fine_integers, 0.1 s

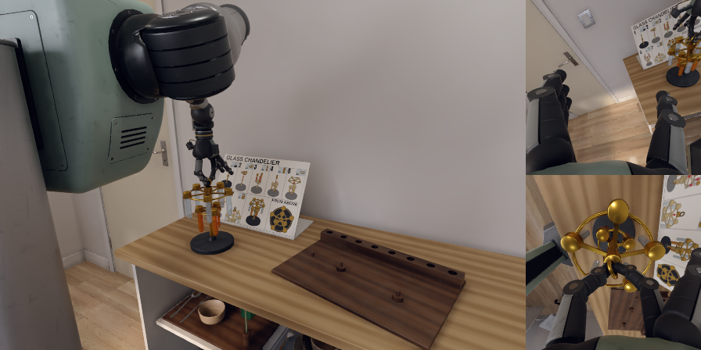R 587 32 1044, -1 0 -100, 95 -32 -1, 0, tips 0 -9 145, 23 103 129, 0 7 147, -23 101 131. L 424 412 1217, 89 -24 -38, -40 -81 -43, 126, tips 0 76 145, 23 -74 147, 0 -74 147, -23 -74 147. Base. Camera -352 -468 1345, 92 29 -26, 29 -96 -3
58686,3178,104441,-25430,-18311,97,0,0,-877,14532,2303,10306,12862,0,708,14719,-2303,10088,13080,42394,41215,121699,-23365,9164,-16687,12610,0,7575,14485,2303,-7408,14653,0,-7408,14653,-2303,-7408,14653,0,0,0

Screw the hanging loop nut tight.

58694,3194,104351,-28893,-12268,185,0,0,-403,14321,2303,9706,13362,0,-72,14307,-2303,9888,13280,42430,41176,121700,-23359,9171,-16677,12610,0,7575,14485,2303,-7410,14652,0,-7410,14652,-2303,-7410,14652,10,-8,0
